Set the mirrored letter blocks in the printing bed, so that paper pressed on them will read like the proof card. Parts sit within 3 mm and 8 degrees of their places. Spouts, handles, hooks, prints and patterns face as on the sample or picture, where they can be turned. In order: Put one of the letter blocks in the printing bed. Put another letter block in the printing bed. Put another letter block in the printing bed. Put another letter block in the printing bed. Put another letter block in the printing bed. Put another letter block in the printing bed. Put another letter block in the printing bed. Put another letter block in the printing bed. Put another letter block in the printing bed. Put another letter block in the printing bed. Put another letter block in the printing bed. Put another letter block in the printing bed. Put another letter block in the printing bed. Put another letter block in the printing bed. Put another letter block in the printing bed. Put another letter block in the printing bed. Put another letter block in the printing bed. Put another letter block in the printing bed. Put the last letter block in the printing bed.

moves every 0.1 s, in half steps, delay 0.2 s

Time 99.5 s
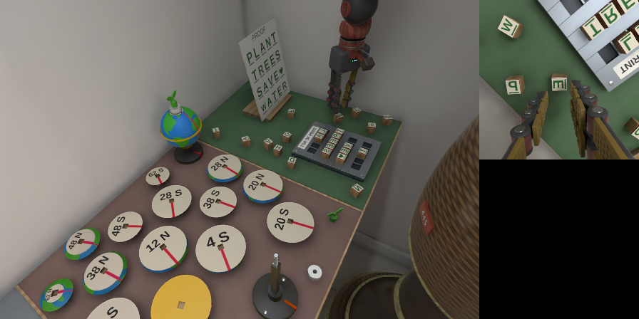C547 R567637429501600499406501467029e586476382

hold
R501512496500502500500
R500526496
R500532496
R501526498500500500486
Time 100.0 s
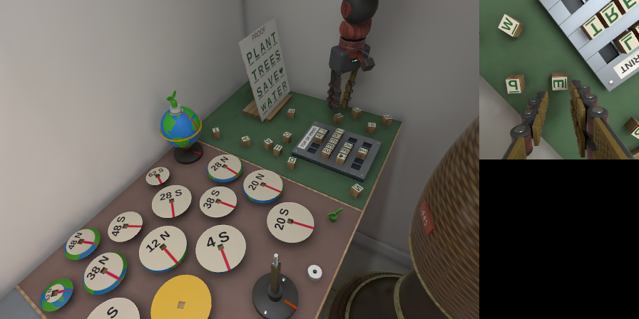C547 R566639429501600499405500468029e585479383

R503516499
R503506499
hold
hold
hold
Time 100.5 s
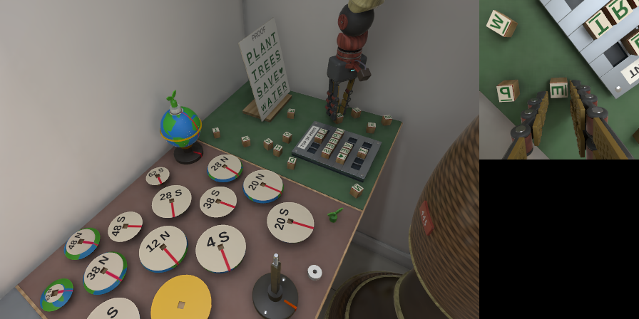C547 R566645429501600499405500468023e585482385

hold
R501496496502500501492
hold
R501496496500500500500
hold
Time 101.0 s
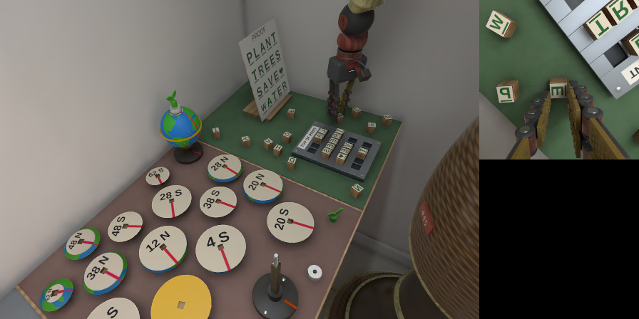C547 R566645429501600500405500468021e585482384

hold
R501478498
R501456496500498500500
R502442490500488500500
R503446475500474500500
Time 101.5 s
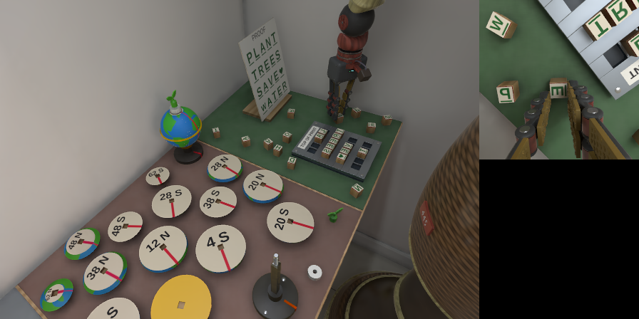C547 R566642429501600500405500468021e585479383

R503456456500450500500
R504468437500428500500
R504480425500414500500
R503488422498408499500
R504496420498404499500
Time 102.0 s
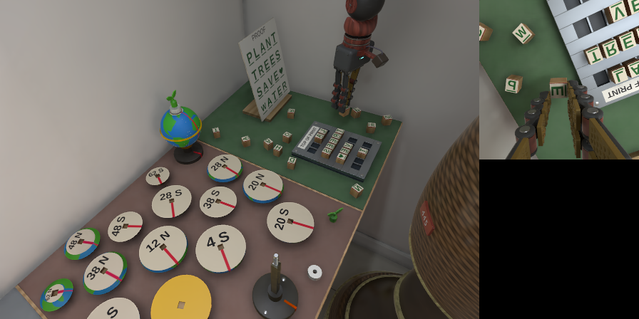C547 R567631417500600501433501426021e586468373

R504498420498404499500
R505498419500404500500
R505496419500404500500
R505498419498404499500
R505500419498406499500
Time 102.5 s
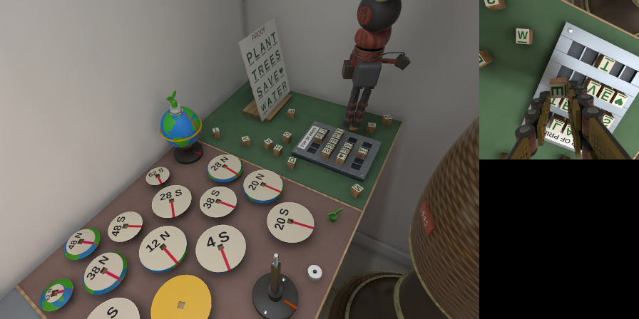C547 R567631398501600500505500400021e585463365

R505504423498410499500
R504508431499416502500
R504512448497438501500
R504512467500462500500
R501506485500482500500
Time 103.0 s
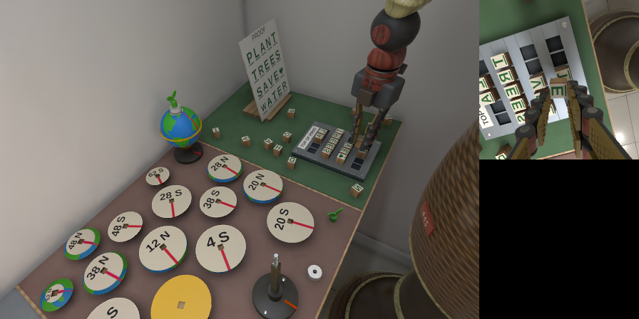C547 R568633378500600500578500437021e582462359

hold
hold
R503498497500500500500
hold
hold
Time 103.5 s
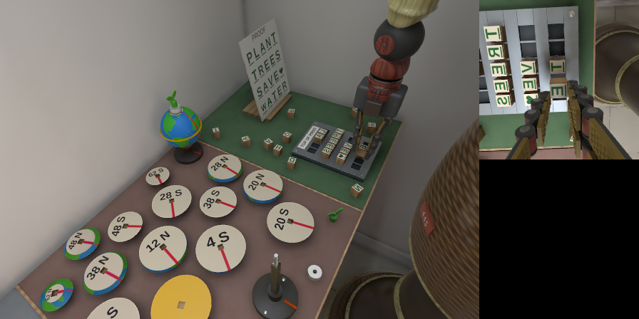C547 R568634377500600500582499443021e581463359

R501510498
R499522497
R501526496
R501522498502500501500
R503518499
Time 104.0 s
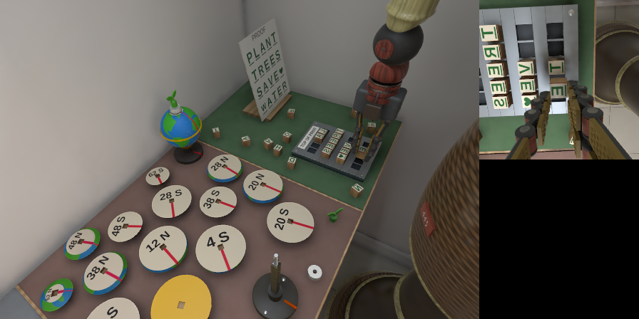C547 R568638376501600500582499443021e579466361

R501514498502500501510
R501508498500500500507
R501504496
hold
R503500499
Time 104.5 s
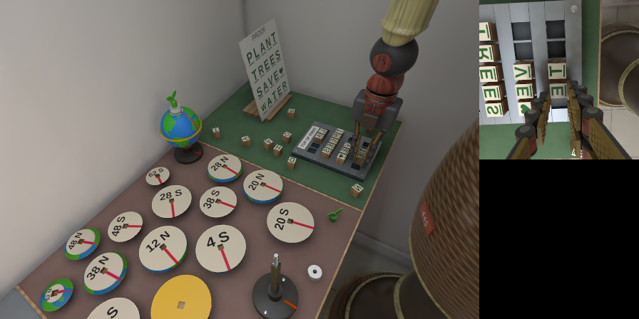C547 R568642376501600500583499444021e578470362

hold
hold
R501496498
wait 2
R501480498
R499464491500502500500
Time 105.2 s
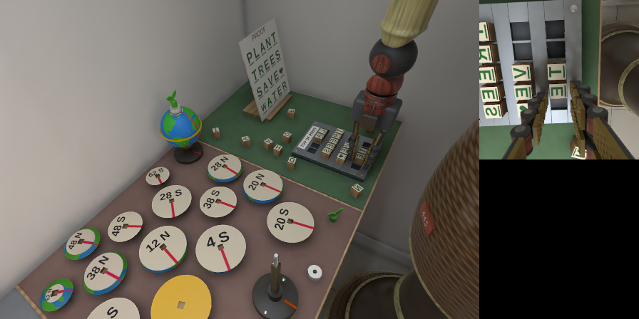C547 R568643376501600500583499444029e578470362

R492464459500518500500
R485478420500538500500
R480490399500546500500
R480496405499546502500
R489500438499530502500
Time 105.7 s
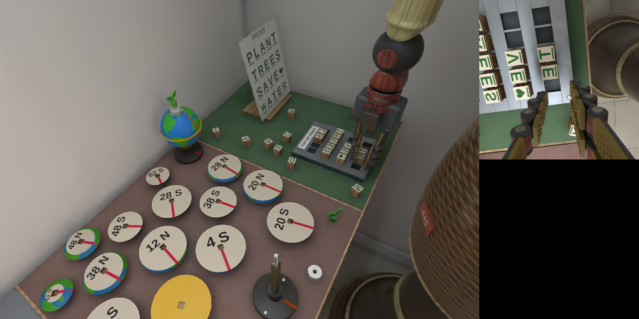C547 R565637363501600500568499427028e577464350

R498500476
hold
hold
R502498501
hold
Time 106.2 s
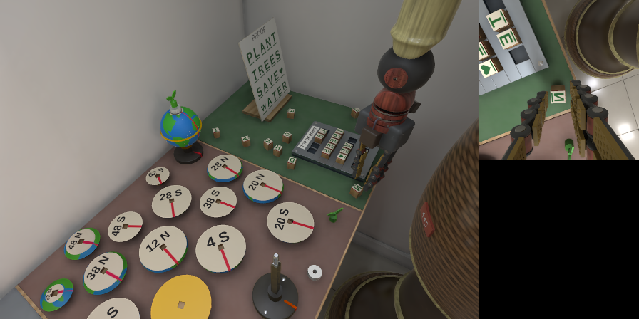C547 R564637356500600500558500419028e574464346

R501506498
R503520499
R503528499
R503530499
R502522501500500500486
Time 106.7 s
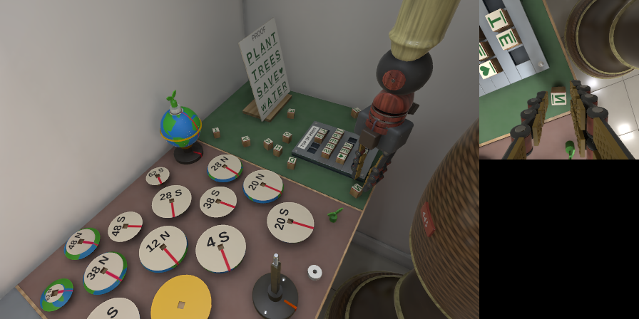C547 R564641355501600500558499419029e572468348

R503512499
hold
hold
hold
hold
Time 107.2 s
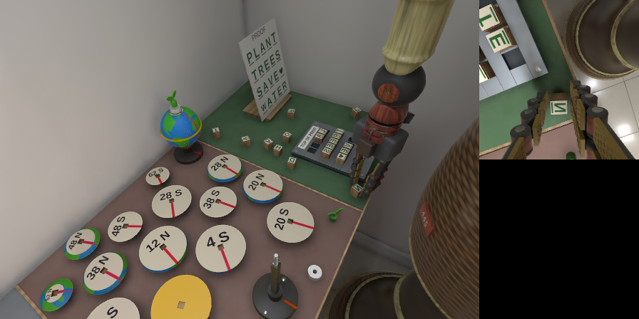C547 R564644356501600500558499419027e570471350

hold
hold
R501498498500500500492
hold
hold
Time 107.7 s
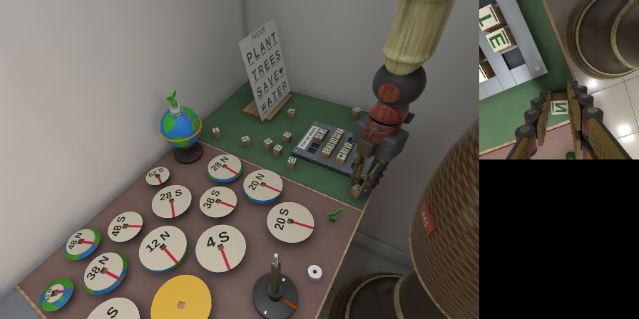C547 R564644356501600499558499419021e570471350

R503478499e514484486
R502458501500502500500
R499446504500512500500
R496448511500528500500e525460479
R486456527500556500500e522472487
R480468537500580500500e513484500
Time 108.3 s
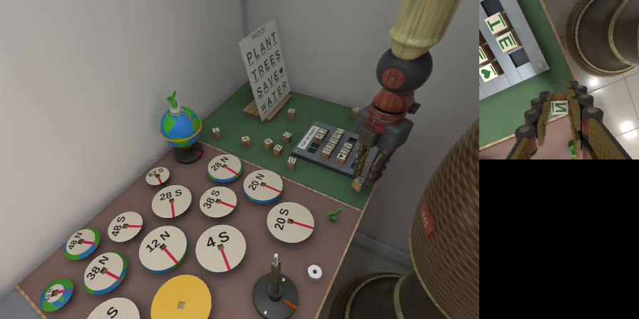C547 R563635357500600500550500414021e576463345

R474480546500594500500
R473490550499600502500
R473496550499604502500
R476496549500604500500
R473496550502604501500
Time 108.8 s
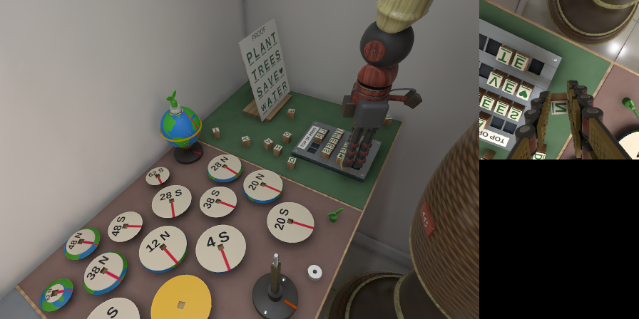C547 R556631368500600499470499405021e577461348

R474496548502604501500
R474498548500604500500
R474498548500606500500
R474498548500606500500
R474500546502604501500
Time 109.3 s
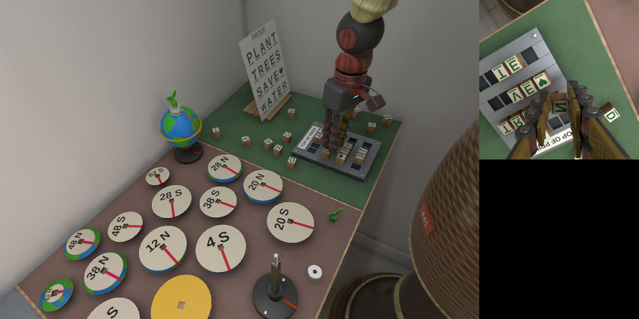C547 R549631382500600499405500469021e574464355

R474502546502600501500
R477506540502592501500
R483510530499568502500
R491512518499542502500
R497506508502520501500
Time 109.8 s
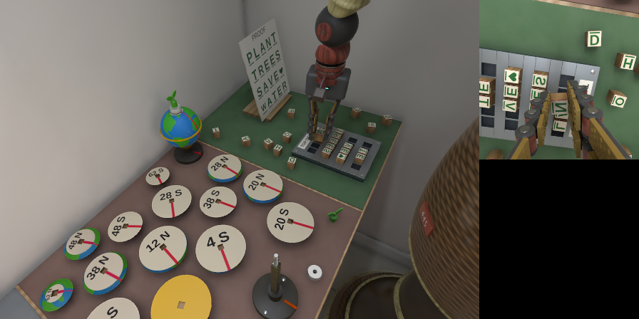C547 R543633393501600499413501549021e571468360

hold
R501496496
hold
R501500498
R503508499501500503500
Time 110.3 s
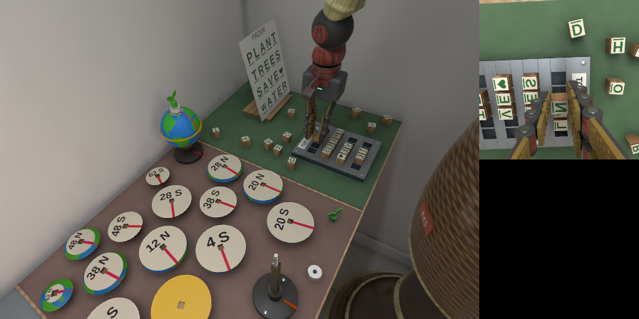C547 R542634394500600500417500556021e570469361

R503518497503500503500
R503522497503498503500
R501522498
R501518496
R501516496500500500510
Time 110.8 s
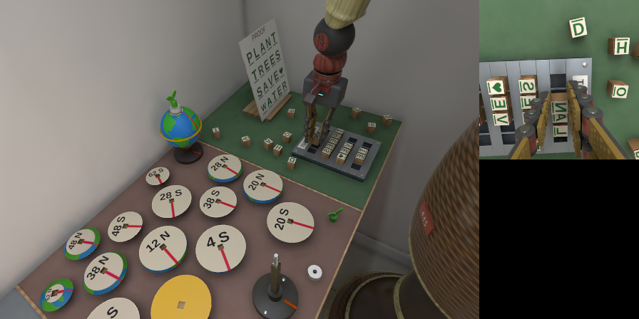C547 R542639394499600501417498555021e569473363

R501508498500500500507
R503504499
R503500499
hold
hold
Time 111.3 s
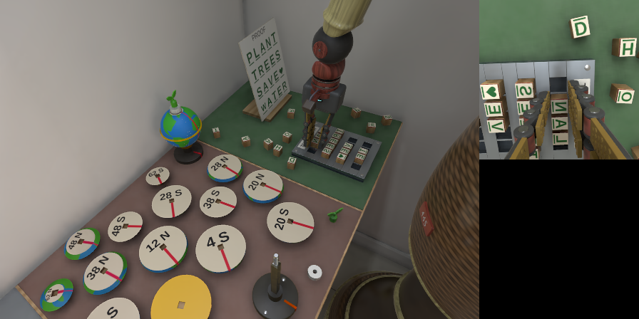C547 R542642394499600501417498555028e568475364

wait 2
R501480496
R499464497
R489460502500494500500
R472472507500484500500
R443482515500468500500
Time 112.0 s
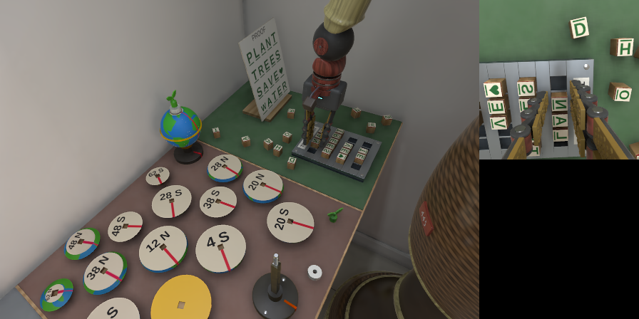C547 R542638394499600501417498555028e569472362

R414486524500456500500
R399490526498446499500
R393492529498442499500
R392496528500442500500
R393496529500442500500
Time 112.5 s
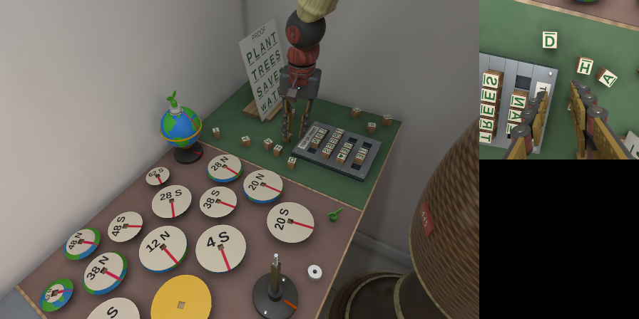C547 R520635401500600499401500517028e560476363

R399500526500444500500
R405502527502448501500
R432506517502462501500
R458506510501476503500
R484504503501490503500
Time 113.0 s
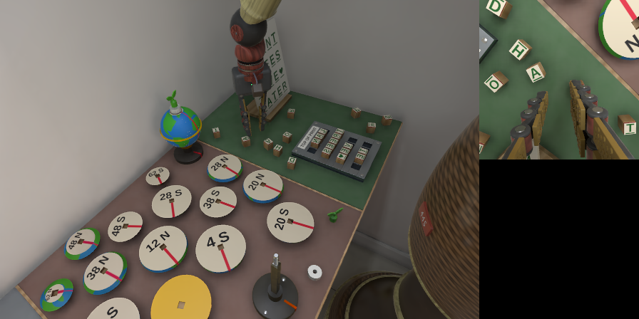C547 R494636408501600499404501471028e547487364

hold
R503496497
hold
R501500498500500500500
R501512498
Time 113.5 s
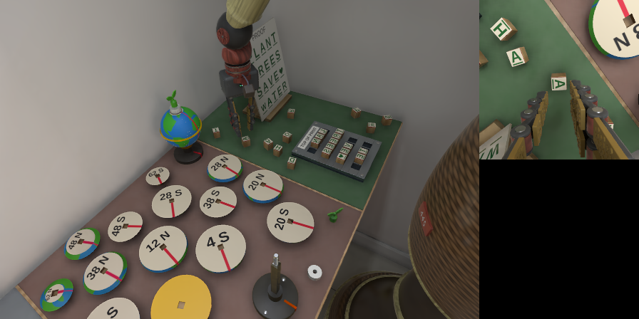C547 R492637409500600500406500466028e546488365

R503524499
R503528497
R503526499500500500486
R501516496
R501506498
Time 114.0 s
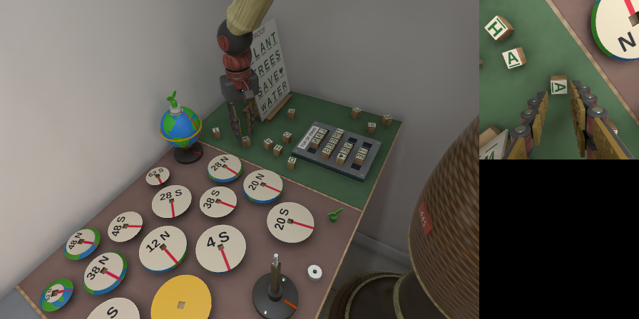C547 R492643409501600499406501466028e544493366

hold
hold
hold
hold
hold
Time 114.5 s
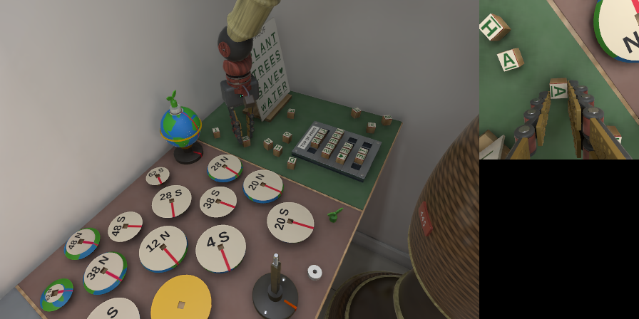C547 R492644409501600499406501466022e544494366

R501496496500500500492
hold
hold
R503496499
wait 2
R503496499
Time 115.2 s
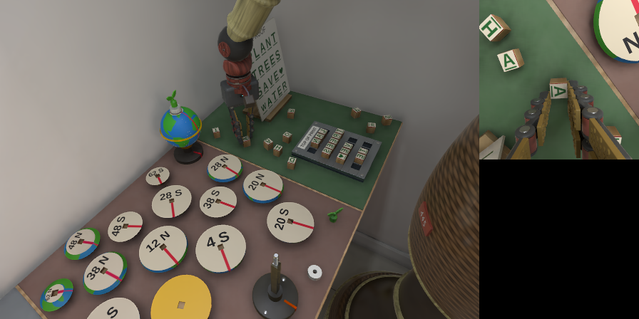C547 R492644409501600499406501466021e544494366

hold
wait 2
R501476498
R503456497
R514442497502504501500
R535446492500512500500
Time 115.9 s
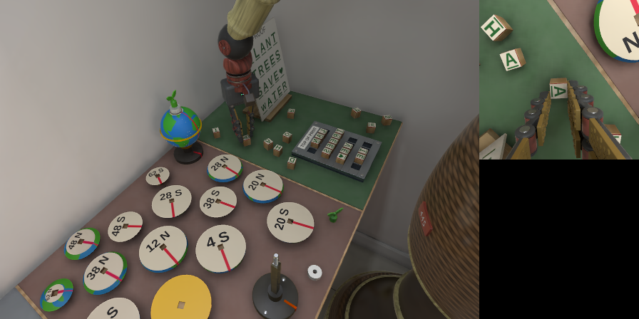C547 R492640409501600499406500466021e545491365

R564456489500522500500
R591468485500530500500
R609480483498538499500
R616488481498540499500
R618496482499540497500
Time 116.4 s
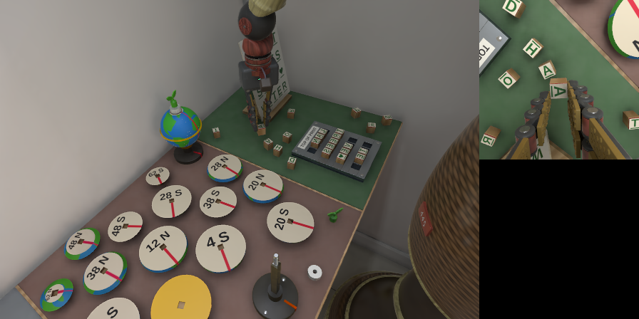C547 R513631406499600500400499491021e556477363

R616498481501540498500
R616496481501542498500
R618498480499542497500
R618498480499540497500
R616500481501540498500
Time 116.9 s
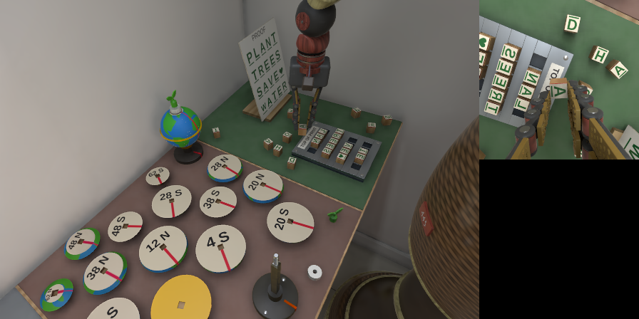C547 R540631402500600499403500524021e571468364

R611504481501538498500
R602508482501536498500
R575512487499526497500
R546512491501516498500
R521508495501508498500
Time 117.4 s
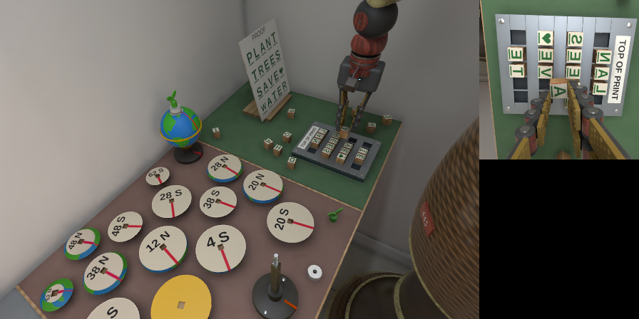C547 R568633397500600499416500555021e585465366

R508502496
hold
hold
R501508498
R501520498498500499500
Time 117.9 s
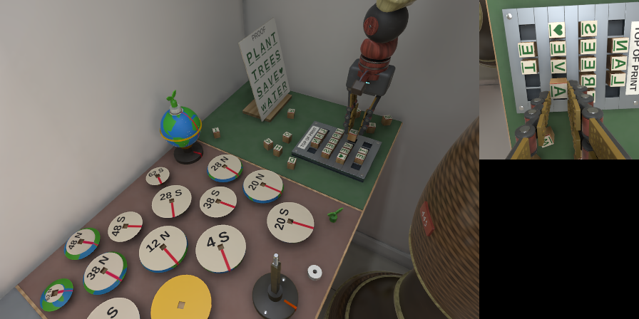C547 R569634397500600500418501557021e586466366

R501526498
R500522500
R501518498
R501514496502500501510
R501508496502500501507
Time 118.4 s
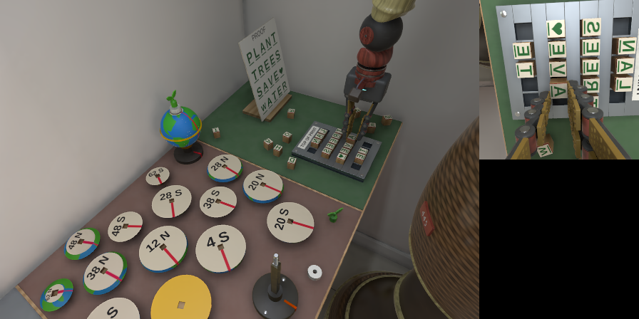C547 R569640397501600498418502557021e584471370

R503510499
hold
hold
hold
hold
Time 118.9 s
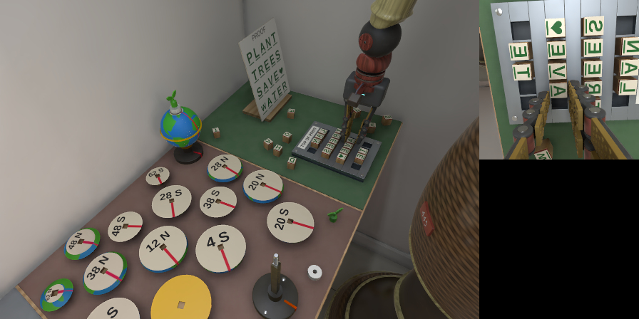C547 R569642397501600499418501557028e583473371

R501496496
hold
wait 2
R501480498
R503464499
R512462507503494499500
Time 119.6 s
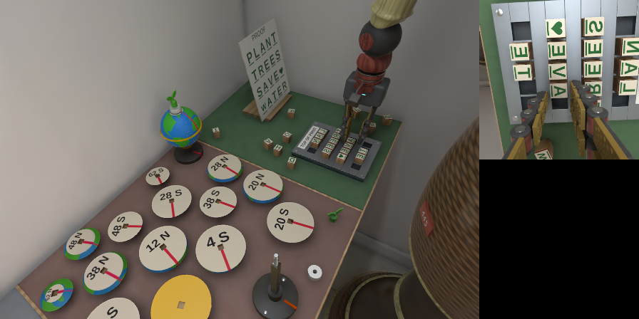C547 R569641397501600499418501557028e583472370

R531472516503486497500
R553480537508474496500
R575486556511462493500
R591492566515454493500
R596496570517452494500
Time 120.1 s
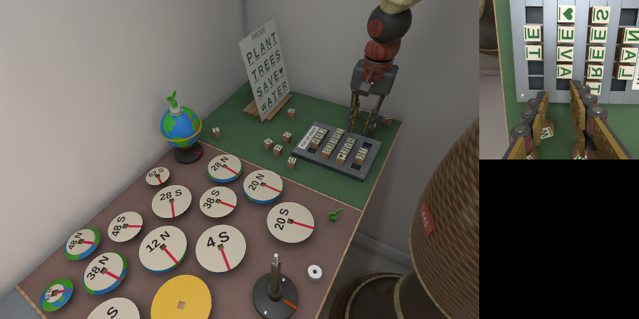C547 R577635403502600503411500545028e591467369

R593500564517454495500
R584504561516456497500
R564506547512466496500
R540508530510480497500
R519504513505490498500
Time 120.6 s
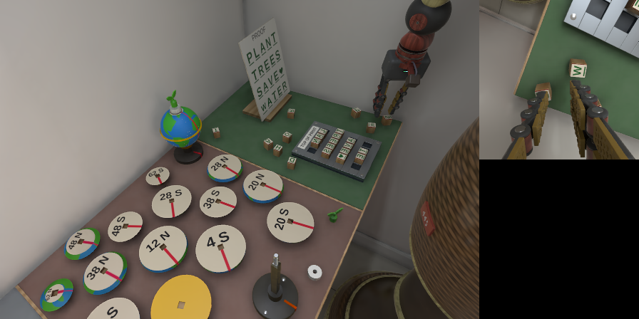C547 R601636421500598518400500504028e606469374

hold
hold
hold
R501510498
R499526497
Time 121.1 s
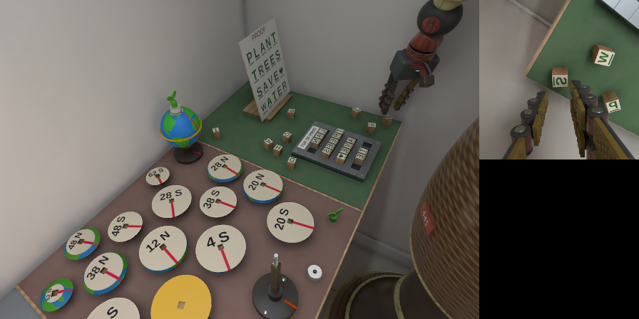C547 R603637422501598520400501499028e608471373

R499532497
R501526498502500501486
R501516496
R501506496
R501500498
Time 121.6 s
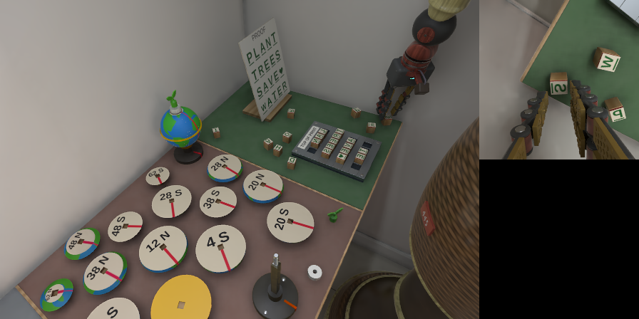C547 R603644422501598520400501499028e608478373

hold
hold
hold
R501500498500500500492
hold
